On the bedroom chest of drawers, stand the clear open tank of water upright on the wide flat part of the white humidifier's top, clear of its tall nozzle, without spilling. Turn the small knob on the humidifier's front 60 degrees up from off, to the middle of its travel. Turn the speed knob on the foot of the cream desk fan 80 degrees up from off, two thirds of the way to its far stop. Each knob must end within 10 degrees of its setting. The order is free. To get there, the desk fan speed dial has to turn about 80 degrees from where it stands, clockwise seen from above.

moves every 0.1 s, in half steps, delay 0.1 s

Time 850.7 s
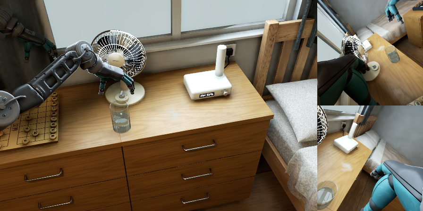C541 R450692494500600500597500523096t515488623i521606624m504606625r487607622e386640405 L366683542500600501402501478096t515512623i521394624m504394625r487393622e253638556

hold
R496498493 L503508494
R490496482 L508520488
R478494463 L513534472
R463490444 L515542457
R452486422 L516548440
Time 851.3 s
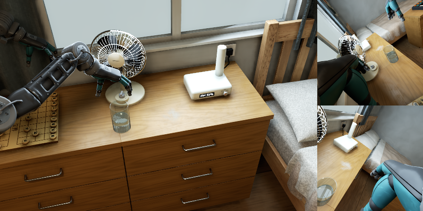C541 R446690487500600500597500523096t515488623i521606624m504606625r487607622e384641397 L368689537500600501402501478096t515512623i521394624m504394625r487393622e255642552

R442482409 L515550427
R437482403 L513548421
R436482402e463482390 L510546418
R437482400 L506542420
R437480400 L506538420500502500500
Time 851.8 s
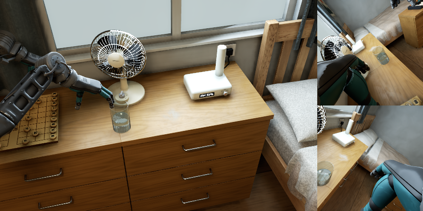C541 R431685463501600501597499523096t515488623i521606624m504606625r487607622e375639370 L371701518500600501403500477096t515512623i521394624m504394625r487393622e260649537

R441482408 L505532425e514514455
R448484418 L505526434e519514483
R459488437 L503520449e518512500
R471492456 L500512467e513508499
R486496478 L500506482
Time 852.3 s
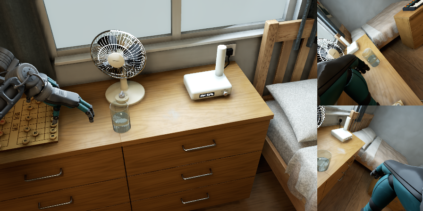C541 R419682445500600500597500523096t515488623i521606624m504606625r487607622e367631353 L372708503500600501402500478096t515512623i521394624m504394625r487393622e264652532

hold
R500500500
hold
hold
R500500500 B503500500
B511500502
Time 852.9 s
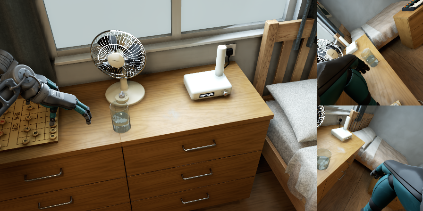C541 R418682443500600500597500523096t515488623i521606624m504606625r487607622e365628350 L372708502500600501402500478096t515512623i521394624m504394625r487393622e265652531

L503500500 B523500504
B535500505
B546500507
B555499508
B562498509
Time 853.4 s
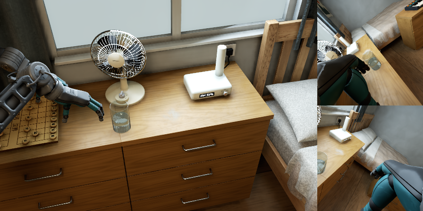C541 R434682448500600500597500524096t515488623i521606624m504606625r487607622e386628355 L387708507500600501403500476096t515512623i521394624m504394625r487393622e281652534

B567498510
B570499511
B571498511
B569496510
B565496510
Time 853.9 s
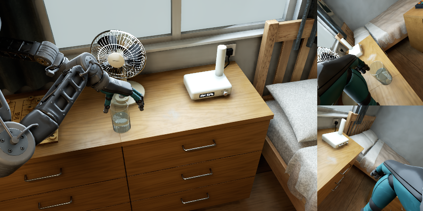C541 R468682460500600500596500528096t515488623i521606624m504606625r487607622e424628365 L419708517500600501404500473096t515512623i521394624m504394625r487393622e313652540

B560497509
B553497508
B544496507
B533497505
B521499503
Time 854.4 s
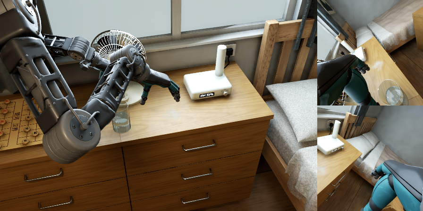C541 R496682469500600500595500531096t515488623i521606624m504606625r487607622e452628373 L445708524500600501405500470096t515512623i521394624m504394625r487393622e336652544

B509500501
hold
hold
hold
hold
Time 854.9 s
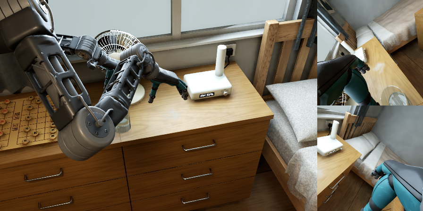C541 R499682471500600500595500531096t515488623i521606624m504606625r487607622e454628373 L448708526500600501405500470096t515512623i521394624m504394625r487393622e338652545

hold
L497508497500502500500
L495520491500504500500
L491540484500508500500
L490554480500512500500
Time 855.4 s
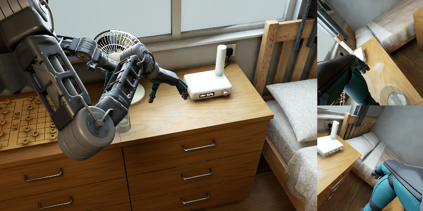C541 R499682471500600500595500531096t515488623i521606624m504606625r487607622e454628373 L448712524500600501404500472096t515512623i521394624m504394625r487393622e338652545

L490568480500512500500
L491574481497510500500
L492576485497506500500
L495572494e517508501
L499566499500502500500e523510511
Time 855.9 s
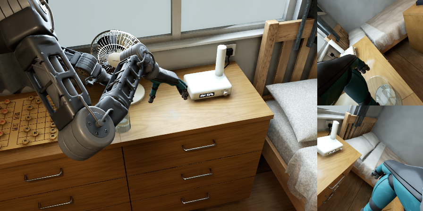C541 R499682471500600500595500531096t515488623i521606624m504606625r487607622e454628373 L445730520500600500402500479096t515512623i521394624m504394625r487393622e341653546

L500556500e524510521
L500540500e519508515
L500524500e510504505
L500512500e504502499
Le501500499
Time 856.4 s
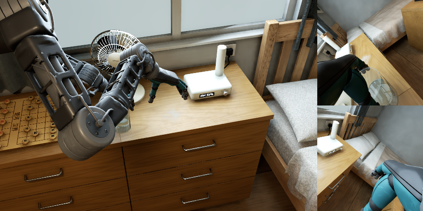C541 R499682471500600500595500531096t515488623i521606624m504606625r487607622e454628373 L446740520500600500402500480096t515512623i521394624m504394625r487393622e345655548

hold
hold
Lt500495501i500505501m500506500r500506500
Lt500489501i500512501m500512500r500512500
Lt500492501i500513501m500512500r500512500
Lt500494500i500505500m500505500r500505500
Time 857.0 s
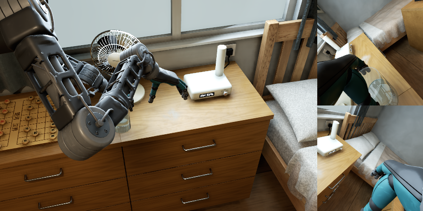C541 R499682471500600500595500531096t515488623i521606624m504606625r487607622e454628373 L446740520500600500402500480087t515505624i521403626m504402625r488402622e345655548

Lt500495500i500503500m500504500r500504500
Lt500488501i500505501r500505500
Lt501476501i500513501m500507500
Lt501470500i499517501m500509500
Lt500475500i499515501m500508500
L500496500t500476499i499516500m500510500r500503500
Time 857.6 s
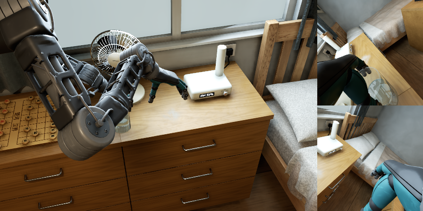C541 R499682471500600500595500531096t515488623i521606624m504606625r487607622e454628373 L445740520500600500402500480075t516497625i521407626m504406625r488410622e345655548

L501490499i499517500
L503476497t501475498i499518500m501511499r500504500
L505462493
L505446485t500476499i499515500m501509499
L505434476t500478499i499513500
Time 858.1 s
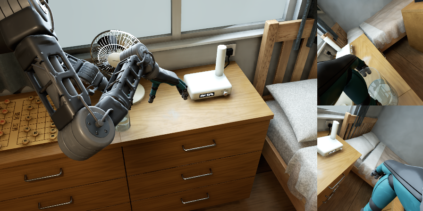C541 R499682471500600500595500531096t515488623i521606624m504606625r487607622e454628373 L446735519500600500402500480075t516497625i521408626m504407625r487411622e343654548

L507426469t500482500i499511500m501507500
L509426468t500485500i500509500m501506499r500502500e498500489
L509432468t499487501i500508501m501505500r500501500e507504502
L508444474t499489501i500507501e515506514
L505460482t499490501i499506501m500504500e512504511
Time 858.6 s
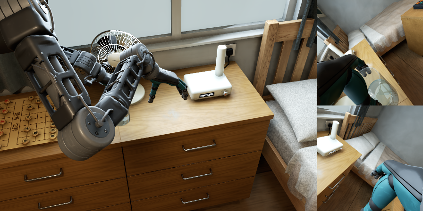C541 R499682471500600500595500531096t515488623i521606624m504606625r487607622e454628373 L447719512500600500402500480076t516498625i522408625m504407625r487411622e343654546

L503474489t500488500i499508500m500505500e504502502
L500486494t500480500i499512500m500507500r500502500e500502497
Lt500476499i499514500m500508499
Lt500478500
Lt500481500i499511500
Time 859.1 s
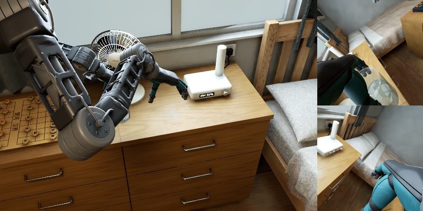C541 R499682471500600500595500531096t515488623i521606624m504606625r487607622e454628373 L448713509500600500402500480075t515498625i521408626m504407625r487411622e344655547

Lt500485500i499509500m501506500
Lt500487500i499508500 B503499503
Lt500488501i499507501m501505500 B509499509
Lt500489501r501501500 B518498517
L504498504501500499500t500491501i499506501m500504500 B527497524
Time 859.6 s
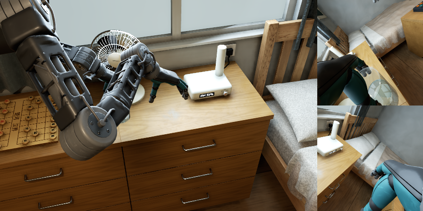C541 R501682473500600500595500532096t515488623i521606624m504606625r487607622e460628376 L449713510499600500402499479076t515498625i521408626m504407625r487411622e346655547

Lt500488501i499508501m500505500 B534496531
Lt500481500i499511500m500507500r500502500 B541495537
Lt500478499i499513500 B547493543
Lt500475499i499515500m501509499r500503500 B554490548
L503496500t500477499i499514500m501508499 B559487552
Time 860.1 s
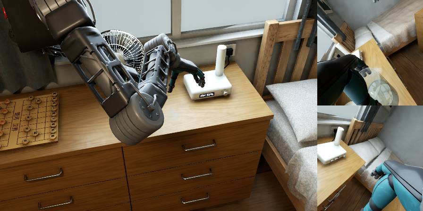C541 R521682491500600500590500544096t515488623i521606624m504606625r487607622e495628391 L465714523500600500406500466075t515498625i521408626m503407626r487411622e359655545

Lt500480500i499512501 B563484556
Lt500483500i499510500m501506500r500502500 B566481559
Lt499485500i499509500 B569477562
Lt499486500 B570473563
Lt499487501m501505500 B570469564
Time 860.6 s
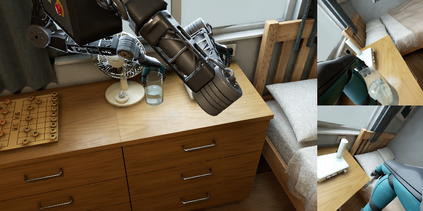C541 R548682519500600500580500560096t515488623i521606624m504606625r487607622e537628413 L487713540500600500413500450076t515498625i521408626m504407625r487411622e377655542

Lt500488501i499508501r500501500 B568466564
Lt500489501i499507501 B565464564
Lt500487501 B562462562
Lt500482500i499510500m501506499r500502500 B557461559
Lt500478499i499513500m501508499 B552461555
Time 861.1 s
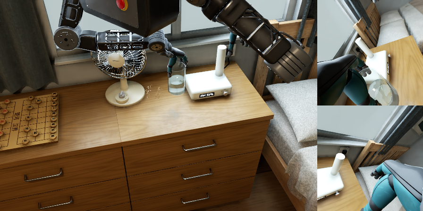C541 R577682552500600500565500576096t515488623i521606624m504606625r487607622e590628445 L513713558500600500427500432076t515499625i521408626m504407626r487411622e405655536

Lt500475499i499515500m501509499r500503500 B546463552
Lt500477499i499514500 B541465547
Lt500481500i499511500m501507500 B534468542
Lt500484500i499510500r501502500 B528471536
Lt500486500i499509500m501506500 B522476530
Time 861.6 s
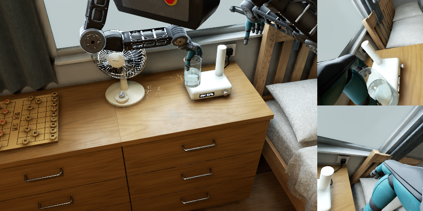C541 R596682576500600500550500586096t515488623i521606624m504606625r487607622e627628473 L532713571500600500440500420075t515498625i521408626m504407625r487411622e429655529

Lt499487501i499508501 B517481523
Lt499488501i499507501m500505500r500501500 B512487516
Lt499490501m500504500 B506493508
Lt500487500i499508500m500505500
Lt500479500i499512500m501507500r500502500
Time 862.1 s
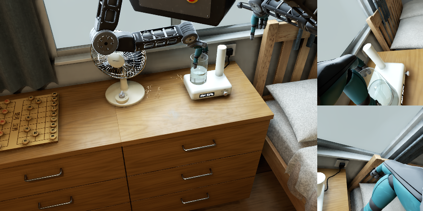C541 R602682585500600500544500590096t515488623i521606624m504606625r487607622e641628485 L539713575500600500446500416076t515498625i521408626m504407626r488411622e439655526

Lt501475499i499514500m501509499r500503500
Lt501477499
Lt501480499i499512500m501508499
Lt500482500i499511500m501507500
Lt500484500i499509500m501506500r500502500
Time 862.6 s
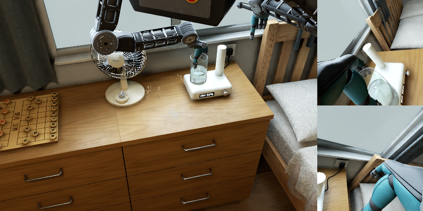C541 R602682585500600500544500590096t515488623i521606624m504606625r487607622e641628485 L539713575500600500446500416075t516498625i521409626m504407625r487412622e439655526

Lt499488501i499507501m501504500r500501500
Lt499491501i499506501
Lt499492501i499505501m501503500
Lt499489500i499506500m500504500
L503500506500498500500t500482500i499510500m500506500
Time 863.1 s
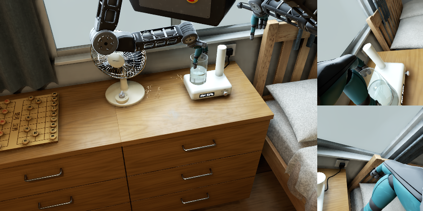C541 R602682585500600500544500590096t515488623i521606624m504606625r487607622e641628485 L539713575500600500446500416077t515499625i521408626m504407626r487412622e439655526

L508502515500496500500t501475499i499514500m500509499r501503500
L514506528500492500500t501477499i499513500m501508499e519512524
L518510538500488500500t500480500i499512500r501502500e522516545
L522518548500486500500t500484500i499510500m501506500r500502500e524518562
L523522549500484500500t499487500i499508500m501505500r500501500e531518555
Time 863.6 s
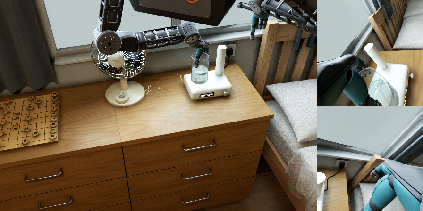C541 R602682585500600500544500590096t515488623i521606624m504606625r487607622e641628485 L541715580500600500451500413075t516498625i521409626m504407625r488412622e442657531

L521524541500486500500t499489500i499507500m501504500e527514548
L514524528500490500500t499491501i499506501e519508542
L506524519t499492501i499505501m501503500e510504529
L502522509t499493501i499504501r500501500e506502513
L500516500t500490501i499506500m500504500e503502503
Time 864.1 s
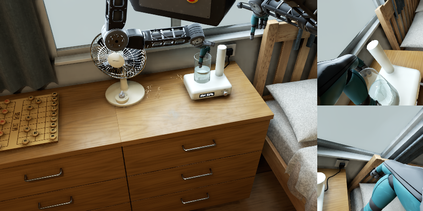C541 R602682585500600500544500590096t515488623i521606624m504606625r487607622e641628485 L545722589500600500460500408076t515499625i521408626m504407626r487411622e448660543

L501508499t501483500i499509500m500506500e503500500
L501504501t501473499i499514500m500509500r500503500e503500500
Li499514500m501509499
L499502501t501477499i499513500
L499502501t500480499i499512500m501508499
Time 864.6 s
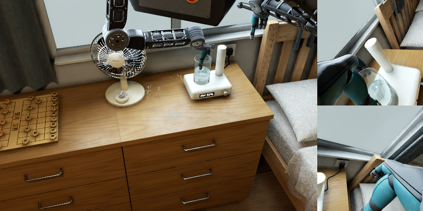C541 R602682585500600500544500590096t515488623i521606624m504606625r487607622e641628485 L545724589500600500460500408075t515498625i521409626m504407626r487412622e448660543

Lt500482500i499510500m501506500
Lt500485500i500508500m501505500r500502500
L500504500t500490500i500505500m500503500r500501500
Lt500496500i500502500m500501500
Lt500501500i500499500m500499500r500499500
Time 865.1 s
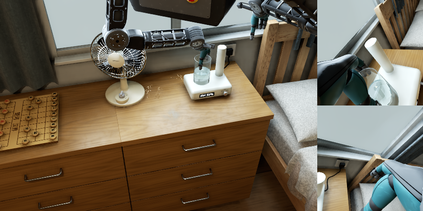C541 R602682585500600500544500590096t515488623i521606624m504606625r487607622e641628485 L545725589500600500460500408076t515499624i521409625m504408625r487412621e448660543

Lt500502500i500497500m500497500r500496500
Lt500504500i499495500m500495500r500494500
Lt500512499i500486499m500487500r500482500
Li500488499
hold
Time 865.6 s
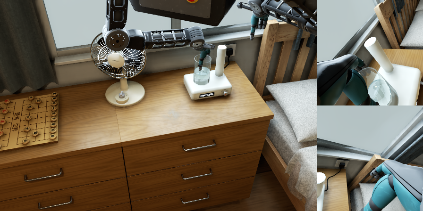C541 R602682585500600500544500590096t515488623i521606624m504606625r487607622e641628485 L545725589500600500460500408095t515508624i521398625m504398626r487400622e449660543

Lt500502500m500498500
hold
hold
hold
L500498500
L500492500t500499501
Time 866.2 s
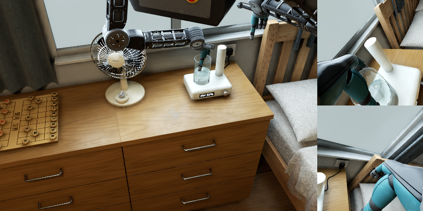C541 R602682585500600500544500590096t515488623i521606624m504606625r487607622e641628485 L545725589500600500460500408096t515513623i521395624m504394625r487393622e448660543

L500480500
L500462500
L499448499
L502438487
L506438473
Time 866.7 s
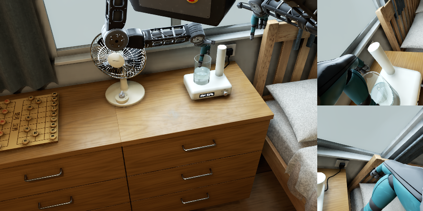C541 R602682585500600500544500590096t515488623i521606624m504606625r487607622e641628485 L545716589500600500460500408096t515512623i521395624m504394625r487393622e447660542

L511450461e504500486
L511466458500498500500e501500499
L508480461e501500507
L506492471e500500508
L504498483e501502507
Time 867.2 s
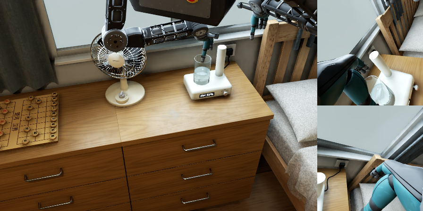C541 R602682585500600500544500590096t515488623i521606624m504606625r487607622e641628485 L547707580500600500460500408096t515512623i521395624m504394625r487393622e447660541

hold
hold
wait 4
Lm500501500
Li498500500m500517499r500508501
Li496500499m500544487r501538496
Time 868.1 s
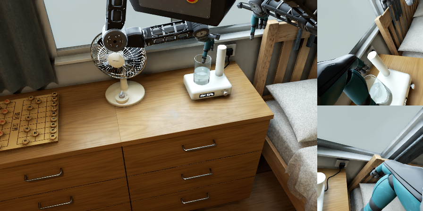C541 R602682585500600500544500590096t515488623i521606624m504606625r487607622e641628485 L548707578500600500460500408096t515512623i521395624m504394625r487393622e448660542

Li495500499m502558463r502563471
Lm502543455r502555450
Li498497499m502520466r502530453
Lr501506471
Lm500502493r501500490
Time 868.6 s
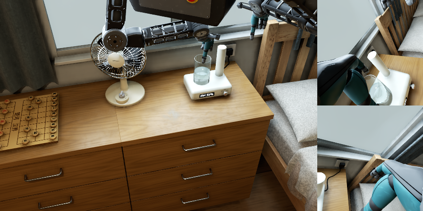C541 R602682585500600500544500590096t515488623i521606624m504606625r487607622e641628485 L548707578500600500460500408071t515512623i516397625m506456580r490461574e448660542

Lm500500495r500499495
Lt500490502i500506502m500500496
L492504497504500502500t500483502i500511502
L478508493508498503500t500484501i500512501
L456516484515496505500t500489500i500511500
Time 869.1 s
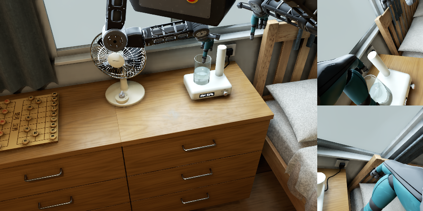C541 R602682585500600500544500590096t515488623i521606624m504606625r487607622e641628485 L547707578500600501460501408061t515504625i516400626m506456574r490460566e447660541

L436522477522496507500t500490499i500510499
L418530469528494510500t499488500i499512500
L407536465532492512500t500492500i500512500
L403538464533494513500i500505500
L401540465532498517500t500498500i500505500
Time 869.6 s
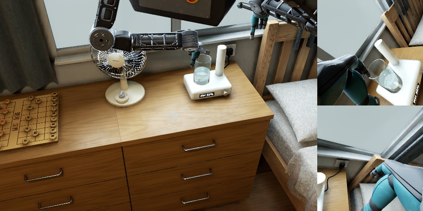C541 R602682585500600500544500590096t515488623i521606624m504606625r487607622e641628485 L530713572492598520464516408033t515485624i515419625m506456574r490460566e435656536

L403542467526502523500t500498500
L404544468518504526500t500499500i500504500e465480500
L405544470514508530500t501488498i501514498m500500498r500500498
L405546470511510533500t500495499i500505499m501500500r500500499
L407548468508512536500t500501500i500498500m500500501r500500501
